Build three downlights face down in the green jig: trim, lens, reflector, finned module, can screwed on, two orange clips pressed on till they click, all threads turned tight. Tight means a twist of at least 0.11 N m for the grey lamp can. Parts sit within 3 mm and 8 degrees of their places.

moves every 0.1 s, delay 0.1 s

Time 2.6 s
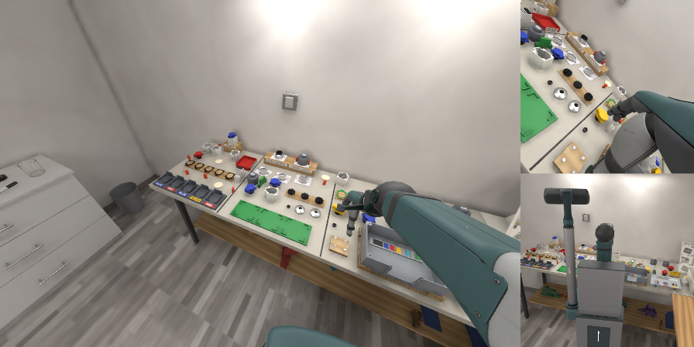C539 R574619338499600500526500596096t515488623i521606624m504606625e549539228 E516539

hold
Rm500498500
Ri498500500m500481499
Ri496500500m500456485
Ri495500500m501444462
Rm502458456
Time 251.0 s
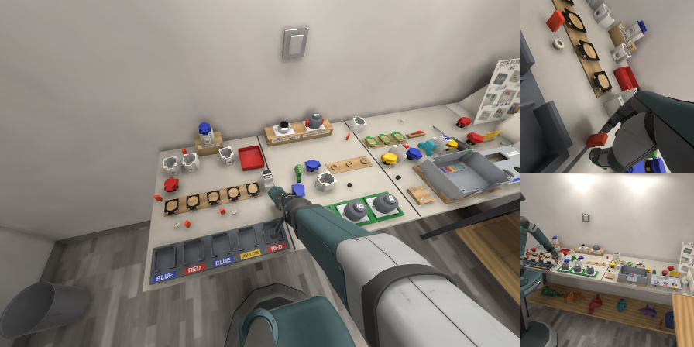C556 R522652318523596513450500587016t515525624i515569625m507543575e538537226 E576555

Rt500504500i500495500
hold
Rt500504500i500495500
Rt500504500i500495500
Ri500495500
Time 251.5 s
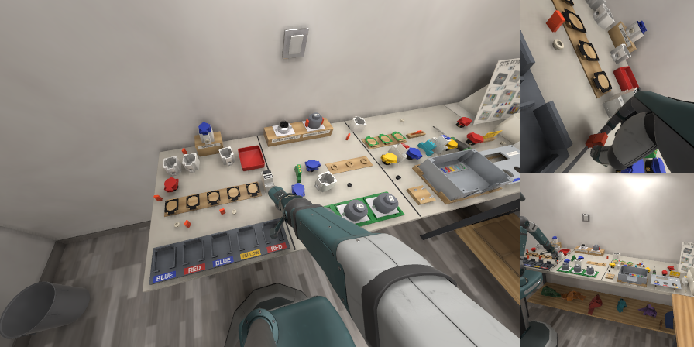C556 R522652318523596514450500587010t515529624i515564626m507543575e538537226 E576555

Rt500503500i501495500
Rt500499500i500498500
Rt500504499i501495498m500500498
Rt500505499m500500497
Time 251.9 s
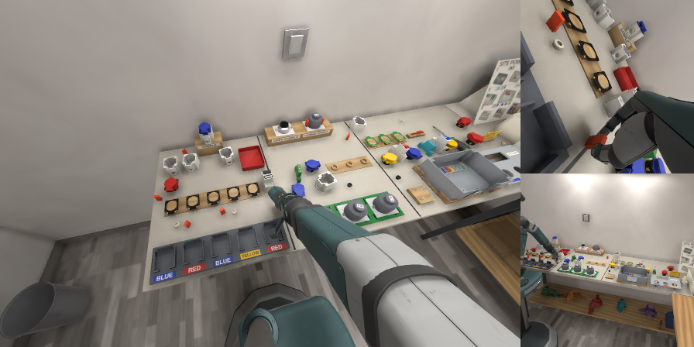C556 R522651318523596514450500587007t515530624i516561626m507543575e538537226 E576555

Rt501507498i501495498m500500497
Rm500500497
Rm500500497
Rt500505499m500500497
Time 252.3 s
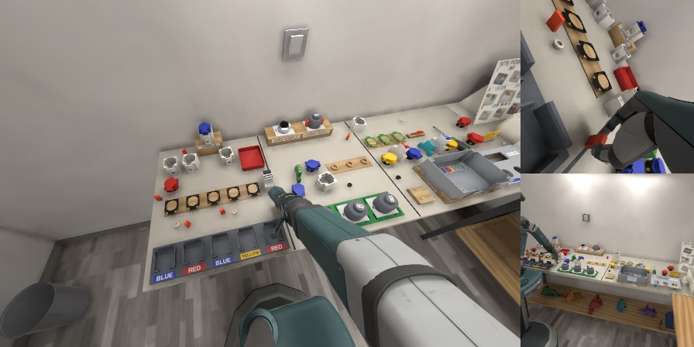C556 R522652318523596514450500587006t515531624i516560625m507544571e538537226 E576555

R500494500m500500497
R500482500
R500466499
R501453499
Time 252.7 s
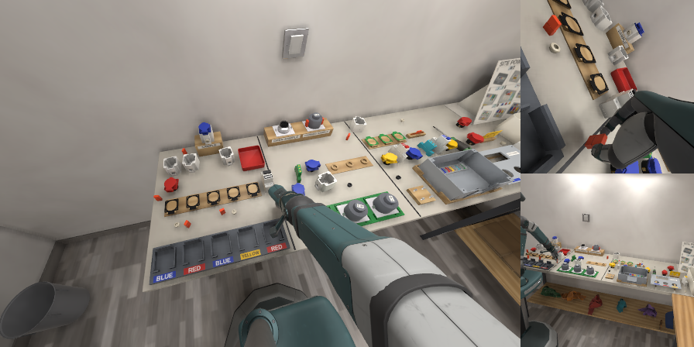C556 R522647318523596514450500587006t515531624i516560625m507544568e538536224 E576555

R509451495500502500500t501506499m500500499
R523458487500505500500
R537471479500508500500
R546485475499511500500
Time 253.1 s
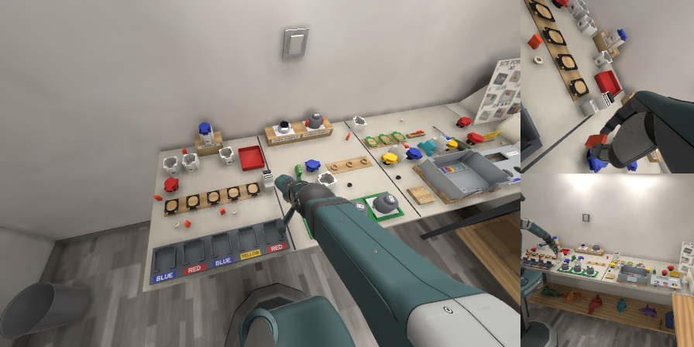C556 R527629314524596513454499589006t515531624i516560625m507544567e541532210 E576555

R549500474499512500500
R547512476499512500500
R537520481500509500500
R523523489500506500500
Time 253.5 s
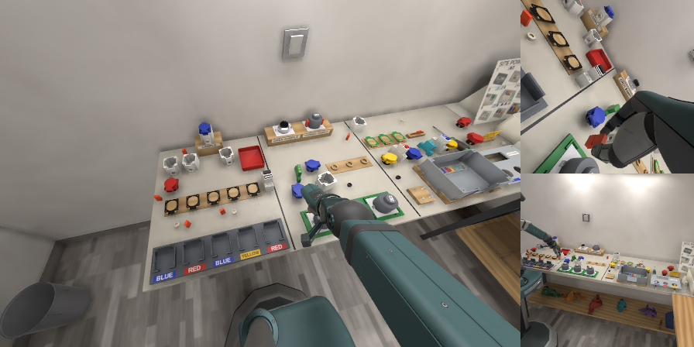C556 R545629304525596508469500595006t515531624i516560625m507544567e543531199 E576555

R512519495
R505510498
hold
hold
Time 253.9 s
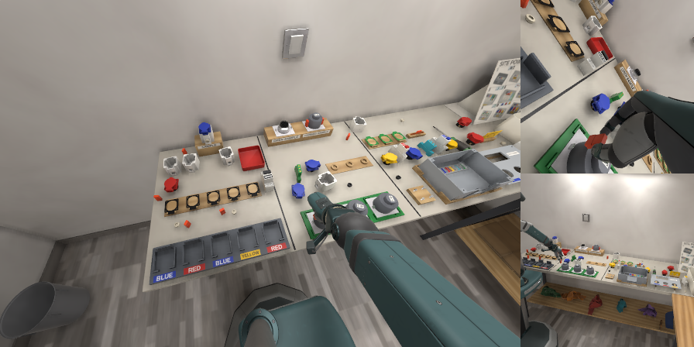C556 R549636302525596508472500596006t515531624i516560625m507544567e544531201 E576555

R501500500
hold
R501502500
R501512500500499499500
R501523499
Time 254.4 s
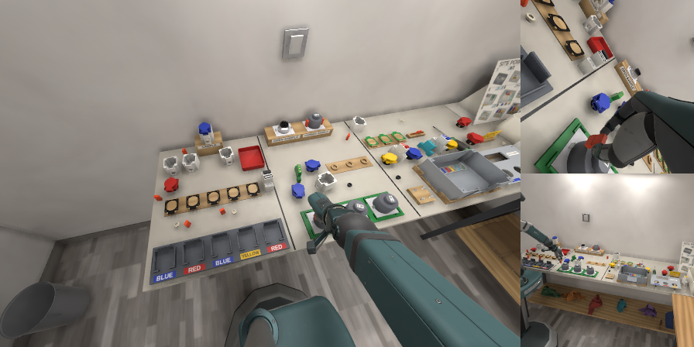C556 R550636302526596508472500596006t515531624i516560625m507544567e544531201 E576555

R501526499
R501522500
R500517500
R500513500
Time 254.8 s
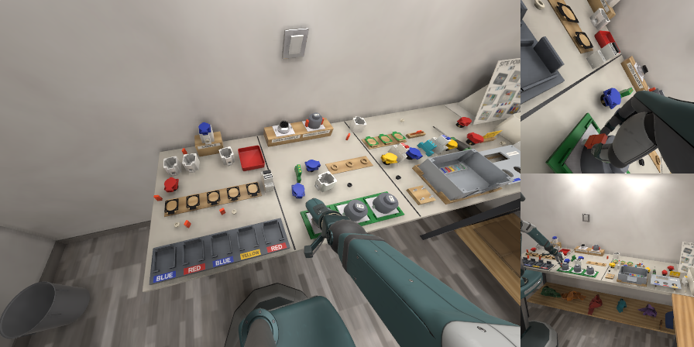C556 R550646302526596508471500596006t515531624i516560625m507544567e544532208 E576555

hold
hold
R500500500
hold
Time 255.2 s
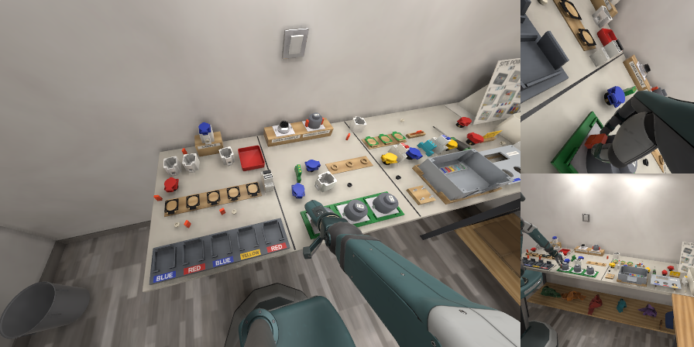C556 R550648302526596508471500596006t515531624i516560625m507544567e544533211 E576555

Rt501504499i500497499
Rt500501500i500499500
Rt500499500i500501500
Rt500497500i500503500
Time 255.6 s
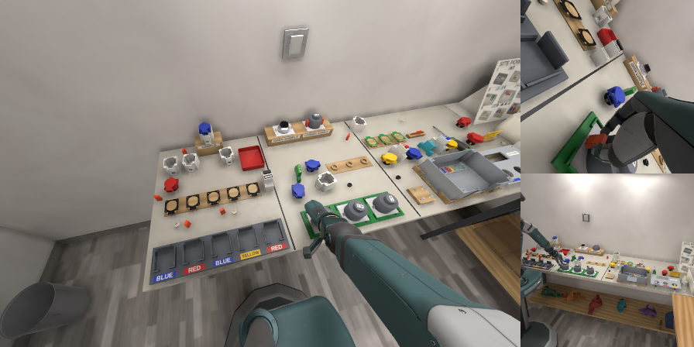C556 R550649302526596508471500596007t515531625i516561625m507544567e544533211 E576555

Rt500495500i500505500
Rt500494500i500507500m500500502
Rt500496500m500500505
Ri499503500
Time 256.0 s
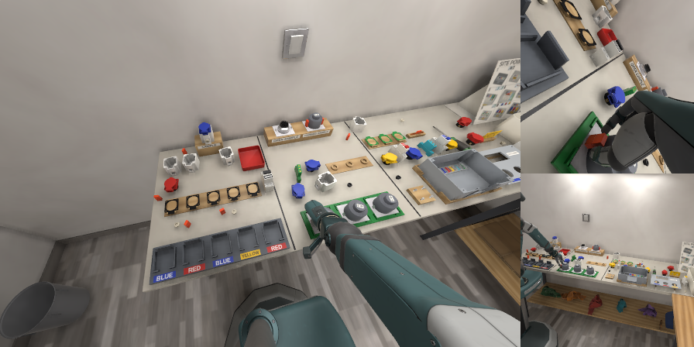C556 R550649302526596508471500596015t515525625i516567625m507544568e544533211 E576555

Rm499500505
Rm499500502
R500499500m500500502
R500492500500502502500
R501485501499506504500
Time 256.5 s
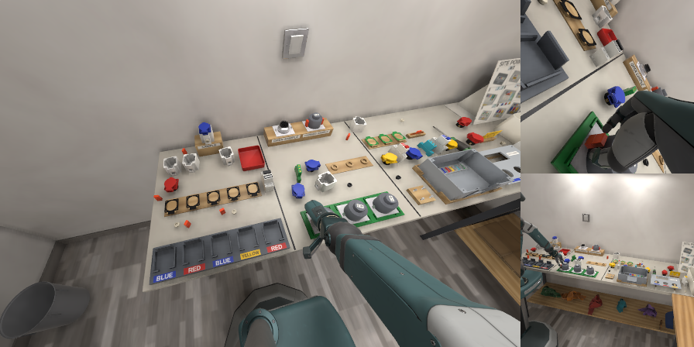C556 R550648302526596508471500596017t515524624i515569625m506543573e544533211 E576555

R502486505498510507500
R502492510498513510500
R502498513498515511500
R502500513499515511500
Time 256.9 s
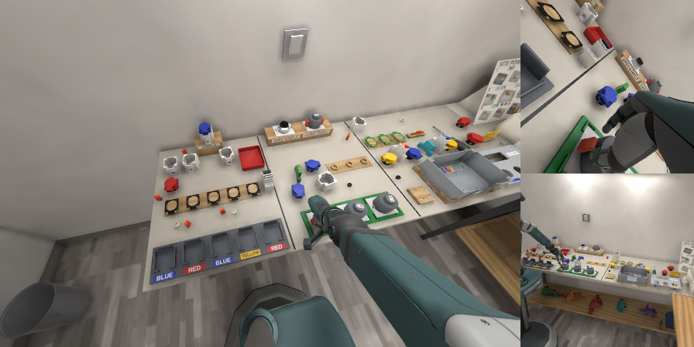C556 R550644304518598503484500599017t515524624i515569625m507543574e544532210 E576555

R501505509500510507500
R500510503
R500513500
R501517500t499502500
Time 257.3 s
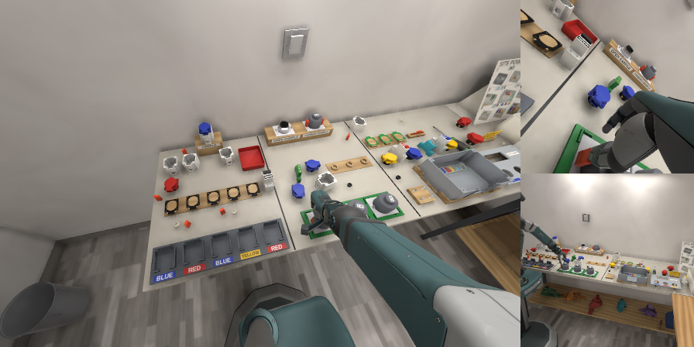C556 R550645308508600500498500600018t516523624i515569625m507543574e545533214 E576555

R500516503
R499515504t499504500
R500515504
Rt500507500
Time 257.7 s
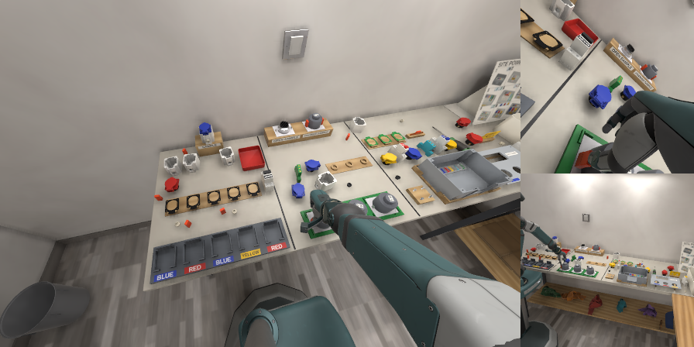C556 R550645309507600499498502600021t514520624i515569625m507543574e545534216 E576555

R501516498t501510500
R501516495t501511499
R502516493t501512499
R502516493
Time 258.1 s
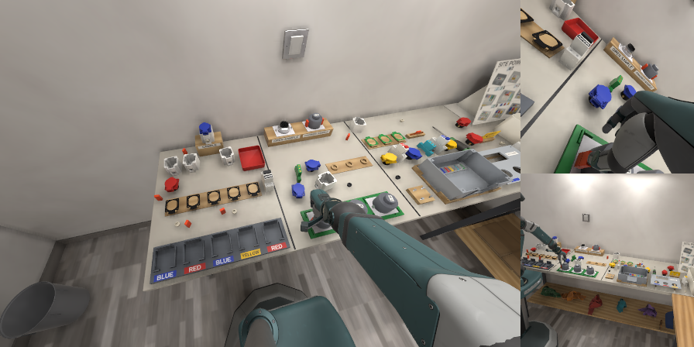C556 R550645309507600498498502600019t515522625i515569625m507543574e545534216 E576555

Rt500508500
hold
R500516502t499504501
R500516504t499503501
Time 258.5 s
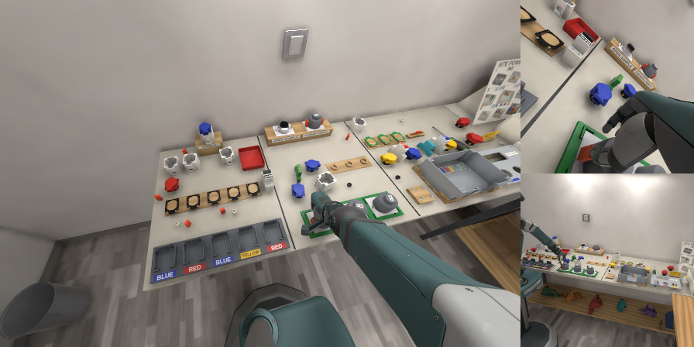C556 R550645307508600499498502600013t516528624i515569625m507543574e545533215 E576555

hold
Rt499504500
hold
hold
R501505501t500505499
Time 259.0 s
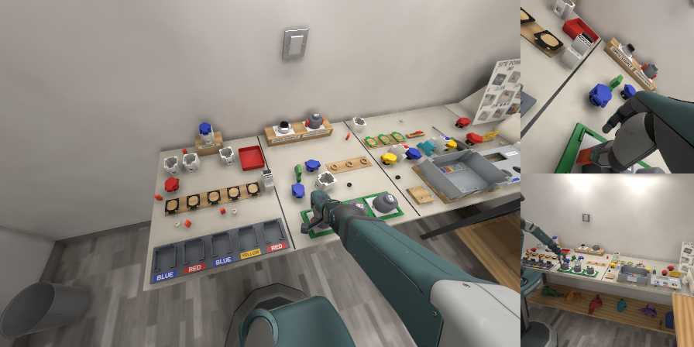C556 R550645308507600498498502600016t515525625i515569625m507543574e545533215 E576555

R502492501
R505473504503502500500
R509459507502505502500t499502500
R522466516501509503500t499498500
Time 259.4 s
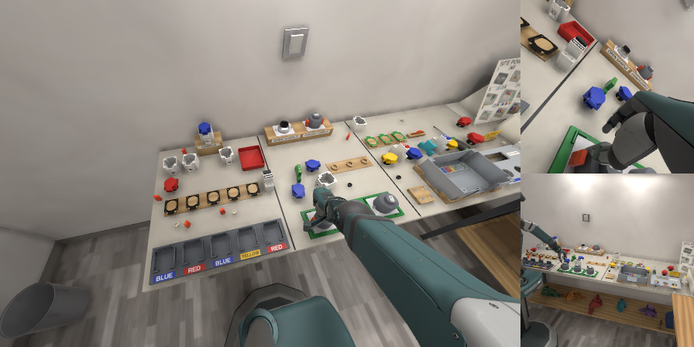C556 R551638308507600499500501600012t515529624i515569625m507543574e545532211 E576555

R534482527501512503500t500496500
R543494532501514504500t500496500
R545499533501514504500
R545501532501513503500
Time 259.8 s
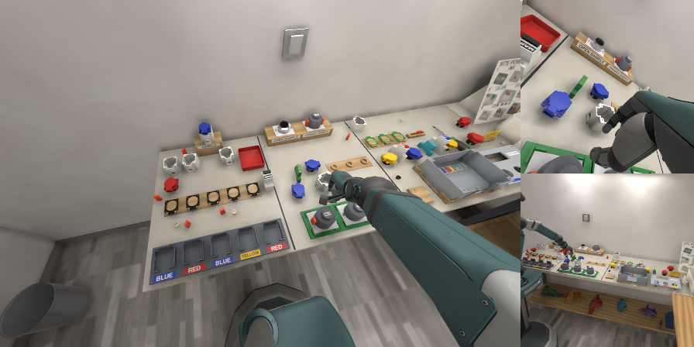C556 R564631319501600499518501598015t515526624i515569625m507543574e547533214 E576555

R545501533502513503500
R545500532502512503500
R545500531502512503500
R545501531502511503500
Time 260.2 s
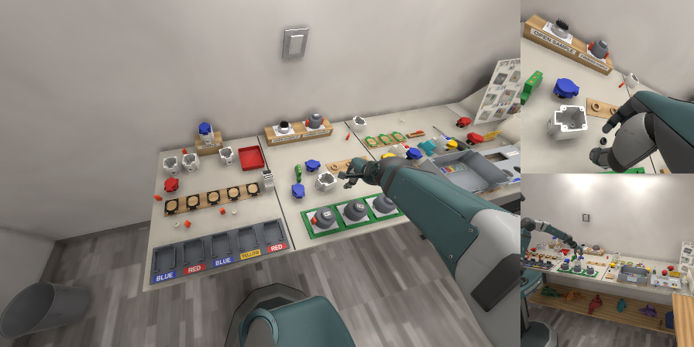C556 R582631333496600501534501594016t515525624i515569625m507543574e553538227 E576555

R542501529502511503500
R534500523502508502500
R524500517502506501500
R514500508
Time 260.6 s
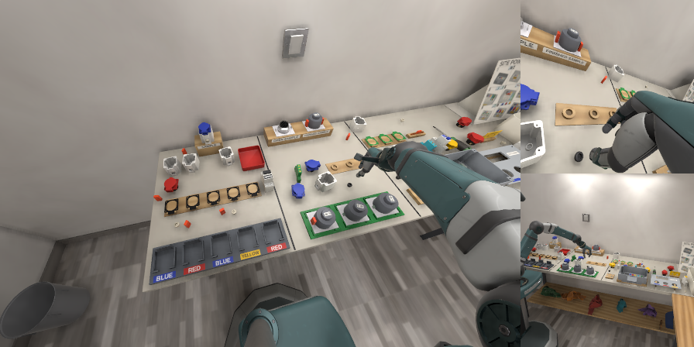C556 R596631344492600503547501588016t515525624i515569625m507543574e560545238 E576555

hold
R501500500500500500500
hold
hold
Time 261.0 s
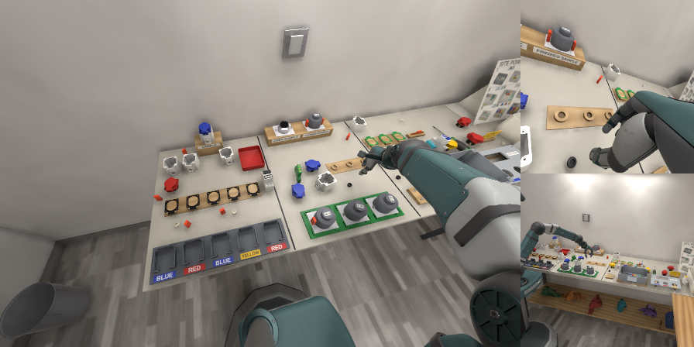C556 R599631346492600504548500588016t515525624i515569625m507543574e562546240 E576555

B499500500
B496500500
B489500500
B480500500
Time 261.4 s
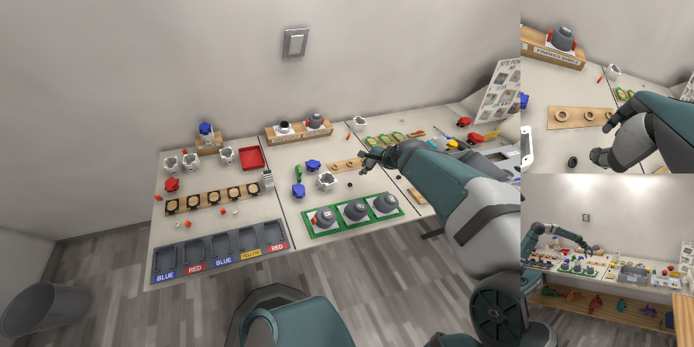C556 R598631346492600504548500588016t515525624i515569625m507543574e562546240 E576555

B471500500
B464500500
B456500500
B450500500
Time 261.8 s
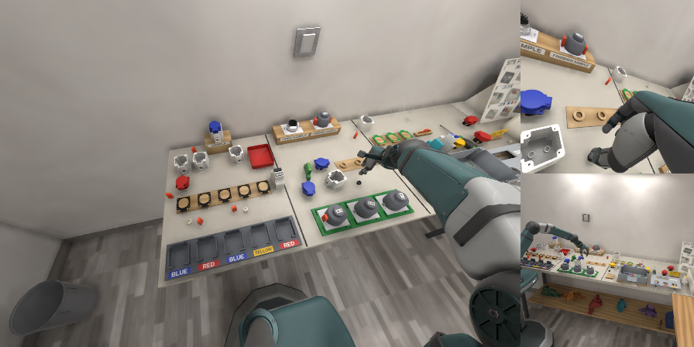C556 R598631346492600504548500588016t515525624i515569625m507543574e563546241 E576555

B443500501
B438500501
B433500501
B430500500
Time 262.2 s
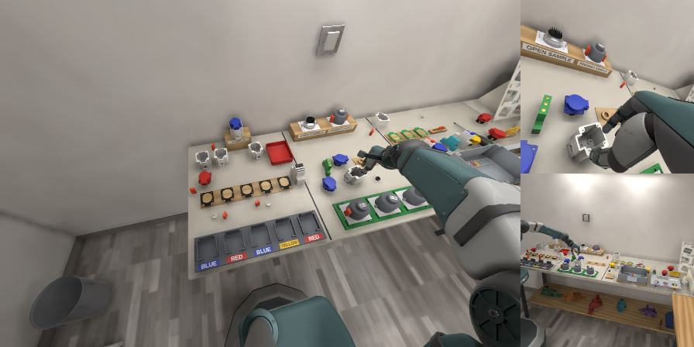C556 R598631346492600504548500588016t515525624i515569625m507543574e565546241 E576555

B427500500
B425500500
B425500501
B425500501
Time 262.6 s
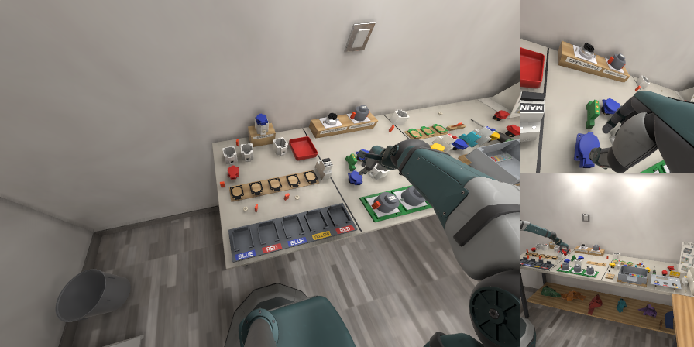C556 R598631346492600504548500588016t515525624i515569625m507543574e565546241 E576555

B426500501
B427500500
B431500500
B435500500
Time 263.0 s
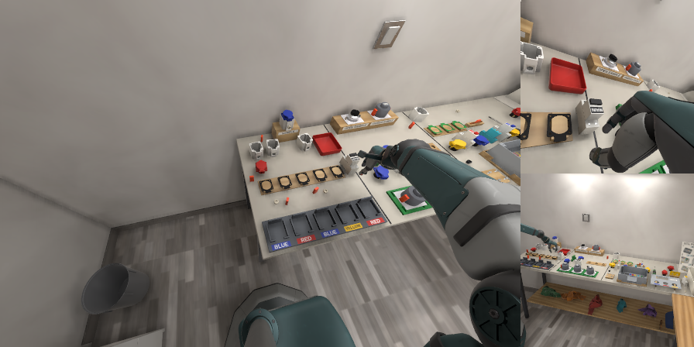C556 R599631346492600504548500588016t515525624i515569625m507543574e565546241 E576555

B440500501
B445500501
B451500500
B458500500
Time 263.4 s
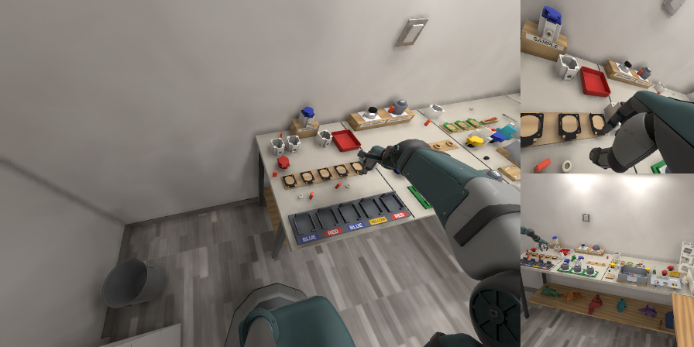C556 R599631346492600504548500588016t515525624i515569625m507543574e562546240 E576555

B466500500
B474500500
B482500500
B491500500
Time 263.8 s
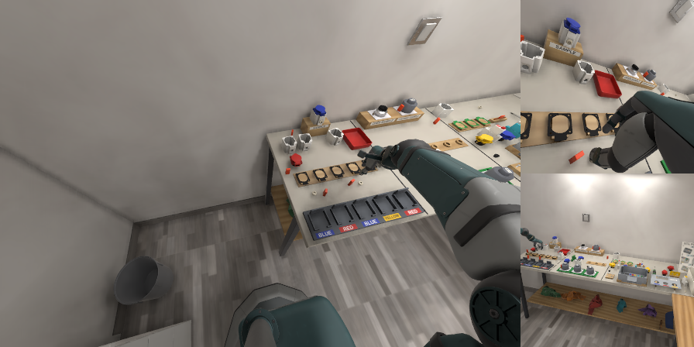C556 R599631346492600504548500588016t515525624i515569625m507543574e563546241 E576555

hold
hold
R502506499503507504500
R504512498505513508500
